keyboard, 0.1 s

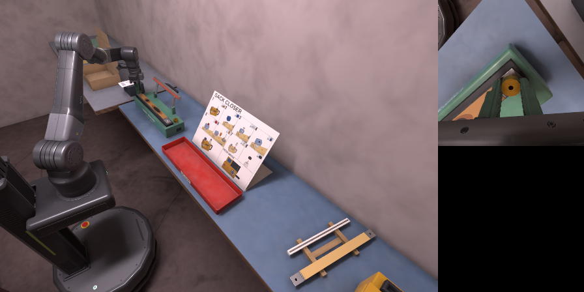R -474 670 1219, 0 100 0, -3 0 100, 24. Base. Camera 787, 3 68 74, 100 -4 0

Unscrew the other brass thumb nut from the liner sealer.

> s1 q10 x24
